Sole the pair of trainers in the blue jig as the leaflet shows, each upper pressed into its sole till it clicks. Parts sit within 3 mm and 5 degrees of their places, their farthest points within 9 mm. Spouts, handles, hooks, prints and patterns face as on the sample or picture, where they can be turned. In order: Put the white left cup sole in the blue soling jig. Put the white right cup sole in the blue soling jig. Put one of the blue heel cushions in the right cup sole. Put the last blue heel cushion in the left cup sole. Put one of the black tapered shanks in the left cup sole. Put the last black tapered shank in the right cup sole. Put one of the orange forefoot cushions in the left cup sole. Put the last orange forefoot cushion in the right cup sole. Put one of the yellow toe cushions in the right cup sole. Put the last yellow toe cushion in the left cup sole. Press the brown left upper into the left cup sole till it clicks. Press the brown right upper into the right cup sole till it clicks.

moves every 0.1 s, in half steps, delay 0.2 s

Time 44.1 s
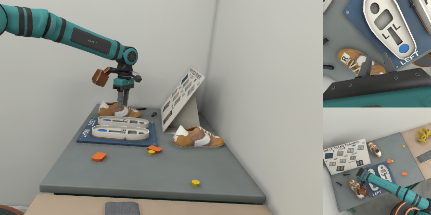C514 R466579558499600499472499404033

R544502620502432499500
R539510622500432500500
R533514624500432500500
R527520625502430499500
R521524627502432499500
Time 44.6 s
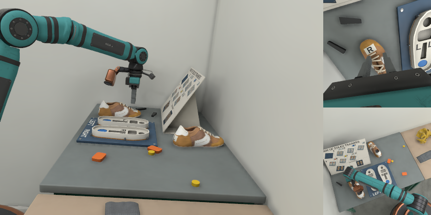C514 R475580582499600499518499402033

R516528625502432499500
R513532619502436499500
R511534601502446499500
R508534581502458499500
R506530555501472498500
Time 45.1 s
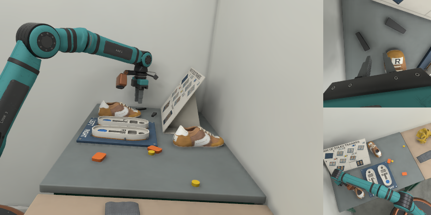C514 R478587606499600500558500418033

R503526532499482498500
R501518516
R500514506500496500500
hold
hold
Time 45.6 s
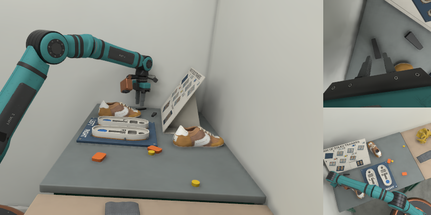C514 R479591612500600499566500425033

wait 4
R499496496
hold
R499494496
hold
hold
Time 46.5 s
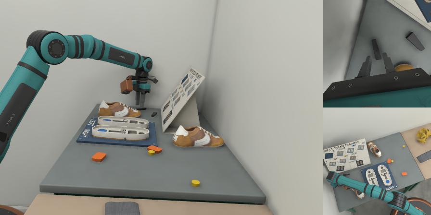C514 R479592611500600500566500425033

hold
hold
R496510495500498500500
R494522493
R496528493
R497524497502498499500
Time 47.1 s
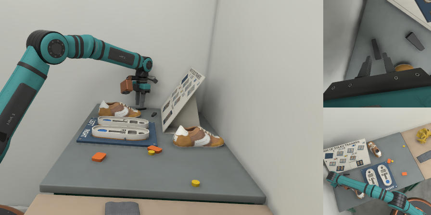C514 R479594611500600500566500425033

hold
R498506499500500500467
R499500498500500500500
R499496498
R499496498
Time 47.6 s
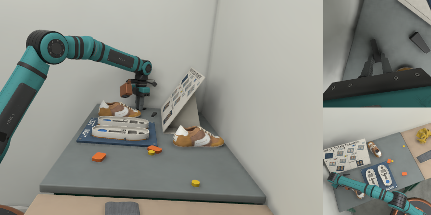C514 R478597611500600500567500426018

R499492496
R498474492
R495452483500504500500
R487428456500510500500
R480414425500520500500
R471412396500526500500
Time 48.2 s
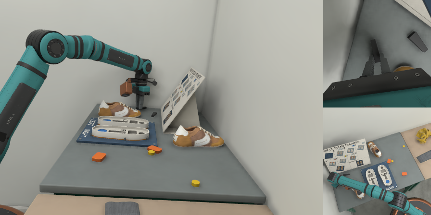C514 R478593610500600500566500425017

R467418376500532500500
R464434365500534500500
R462450359500536500500
R460466353500536500500
R462482351500538500500
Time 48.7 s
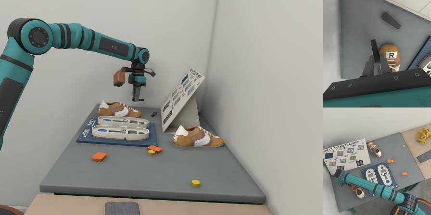C514 R472577586500600500549500413017

R460500351498538501500
R460516351498538501500
R461530355498536501500
R462540359500534500500
R468542378500530500500
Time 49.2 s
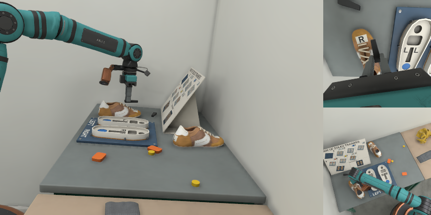C514 R465577560500600500527500404017

R471540398500526500500
R480532427498518501500
R487526450498512501500
R491518471
R495514485500504500500
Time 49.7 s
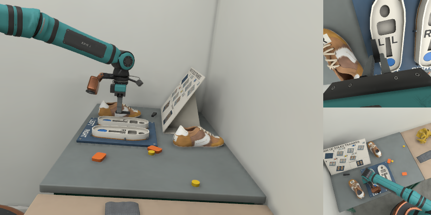C514 R460585539500600500510500400017

hold
hold
hold
hold
hold
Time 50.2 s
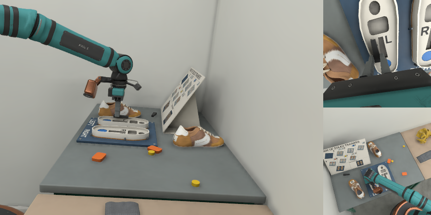C514 R459587537500600500507500400017

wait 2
R499500490500498500500
R499500482500496500500
R498502471500494500500
R497502470500494500500
R498504473
R499508482500496500500
R498512488
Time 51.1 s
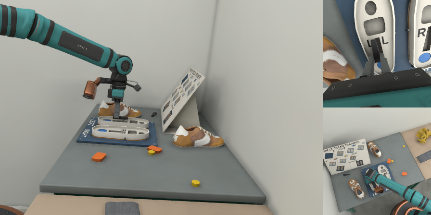C514 R459588533500600500510500401017

R500516494
R499516496
R499512498
hold
R499506496
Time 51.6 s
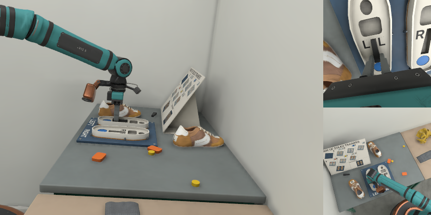C514 R459591532500600500512500401017

hold
hold
R499498496499500498510
R499496496499500498506
R499494496
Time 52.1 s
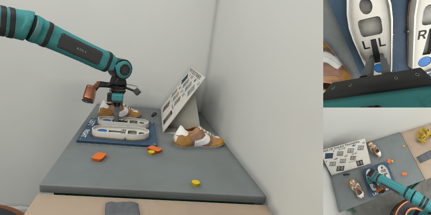C514 R459592532500600500512500401017

R499488498
R501472502
R505456509500502500540
R523448535500506500540
R545452566500510500540
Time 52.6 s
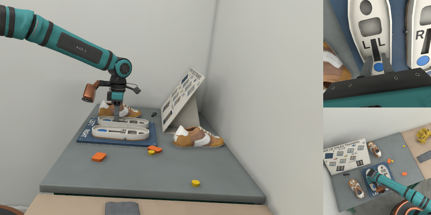C514 R460589532500600500511500401038

R564466594500514500520
R574480609500516500500
R578492614500518500500
R579498616502518499500
R579502618502518499500
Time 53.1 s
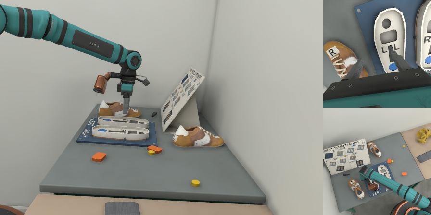C514 R473582551500600499501499400080

R579506618502518499500
R579508616502518499500
R581512616502516499500
R578514612502516499500
R572518608502516499500
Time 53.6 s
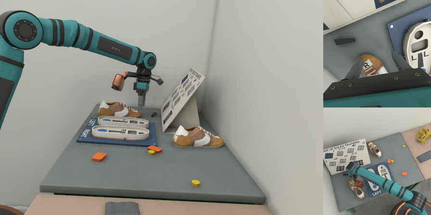C514 R487584572500600500490500401080

R561522590502514499500
R548524571501510498500
R533524547499508498500
R521522527
R510518514
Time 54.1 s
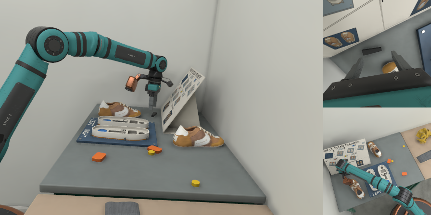C514 R499589590500600500481499402080

R504514505
R501508502502500499500
hold
hold
hold
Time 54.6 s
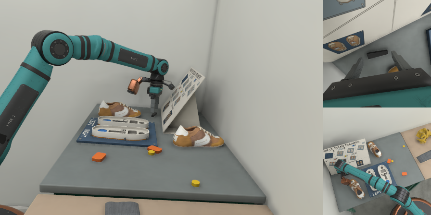C514 R500592592500600500480500402080

R499510496
R499522496
R499528496
R499524496
R499514496
R499504498500500500460
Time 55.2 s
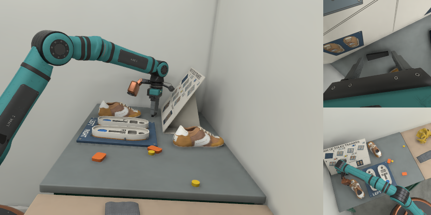C514 R500595591500600500480500402080

R499498498500500500460
R499496498500500500460
R499496498500500500490
R499492496500500500490
R498474494500504500490
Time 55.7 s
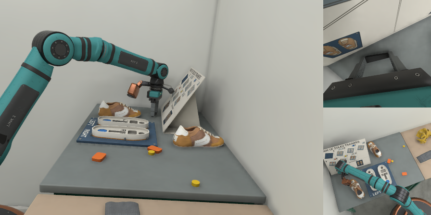C514 R500597591500600500480500402065

R494454487500512500500
R489444472500536500500
R482444455500560500500
R478456442500578500500
R474468435502586499500
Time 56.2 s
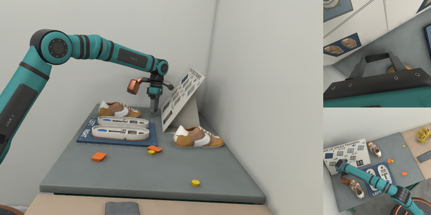C514 R499589587500600500461500408065

R473478431502588499500
R473484431500590500500
R473488431500590500500
R473488431500590500500
R475490430500590500500
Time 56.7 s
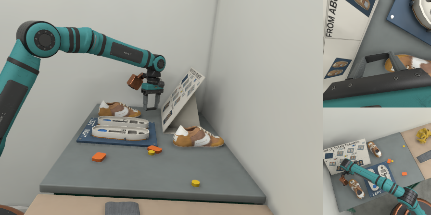C514 R494586574500600500415500447065

R475488430500590500500
R474490433500592500500
R474488433500592500500
R473488431500592500500
R475490430500590500500
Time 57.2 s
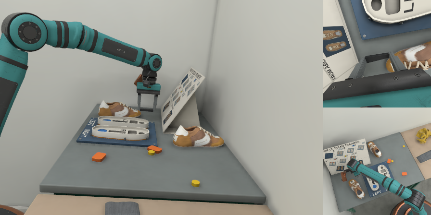C514 R490584562500600500400500500065

R473490431500590500500
R474492433500590500500
R473490431500592500500
R475492430499592498500
R473492431499592498500
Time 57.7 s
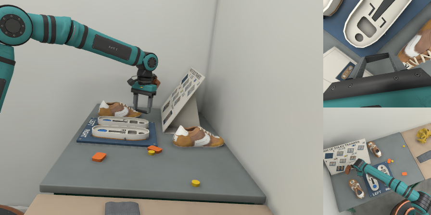C514 R485583549500600500419499559065

R474494433499590498500
R474494433500590500500
R475496430500590500500
R473496431500592500500
R473496431498592501500
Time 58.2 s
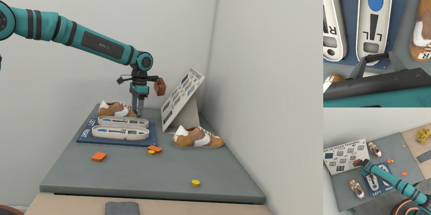C514 R480582535500600500474500597065

R473496431498592501500
R474498433498590501500
R474498433500590500500
R475498430500590500500
R473496431500592500500
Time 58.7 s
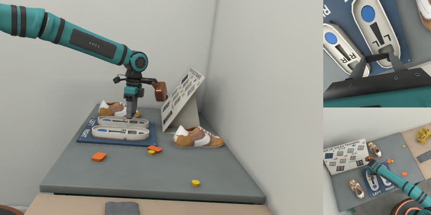C514 R475582523500600500530500595065

R473496431500592500500
R474498433498592501500
R474498433498590501500
R476502434498588501500
R475504437500586500500
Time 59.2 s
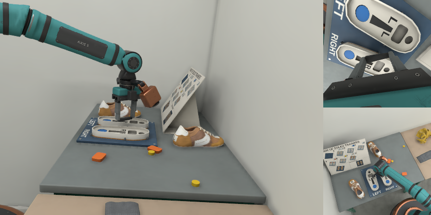C514 R470582510500600500580500560065

R477510444500576500500
R482514453500562500500
R486518467498544501500
R491520478498530501500
R494518487
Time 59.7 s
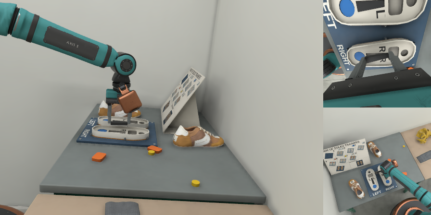C514 R466585499500600500599500513065

R496514493500508500500
hold
hold
hold
hold
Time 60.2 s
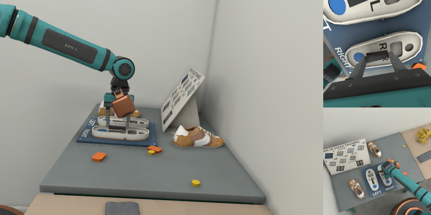C514 R466587498500600500600500507065

hold
hold
R498500501
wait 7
R498504501500502500500
R498510501
R498516501
R500518500500502500500
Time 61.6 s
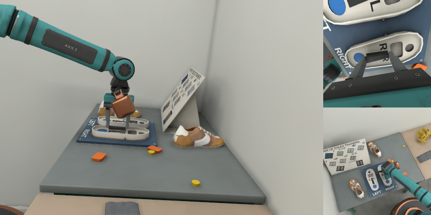C514 R466588498500600500600500507065

R500516500
R499514498
R498508499
hold
hold
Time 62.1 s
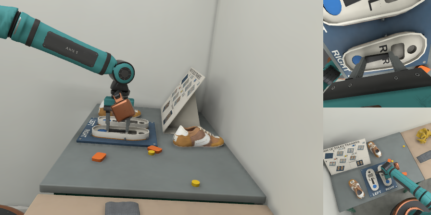C514 R466592498500600500600500506065

hold
R500498500500500500510
R500496500500500500507
R500494500
R498490499
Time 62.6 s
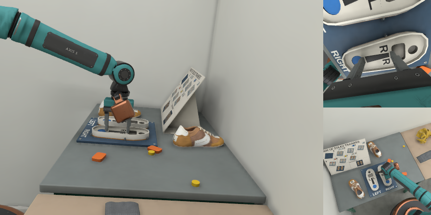C514 R466592498500600500600500506073

R497472497
R496456487500502500476
R493446456500506500500
R488450418500512500500
R483464386502516499500
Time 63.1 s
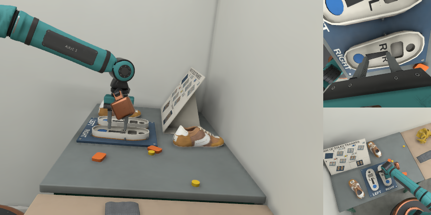C514 R466586495500600500600500504048

R481482368499518498500
R479498360499520498500
R478508356498520501500
R478514358498520501500
R480520364498518501500
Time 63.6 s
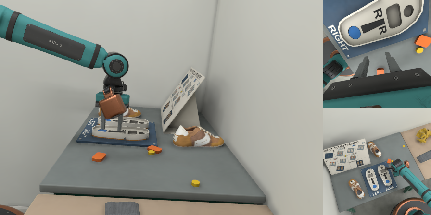C514 R463583472500600501600500493048

R483526386498516499500
R485530408498512499500
R490530438
R493528462498504501500
R497522482
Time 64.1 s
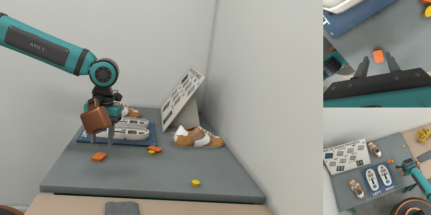C514 R460588451500600500599500483048

R498516492500502500500
hold
R498504499
hold
hold
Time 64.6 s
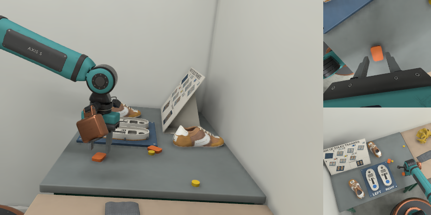C514 R460592449500600500598500482048

hold
R498512501500502500500
R500524500500504500500
R500530500
R500524500
R498514501
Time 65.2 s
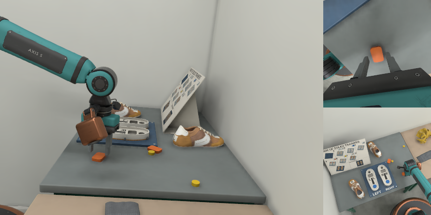C514 R460595449500600500598500480048

R498508501500500500460
R498502501500500500460
R498498501500500500460
R498496501500500500490
R498494501500500500490
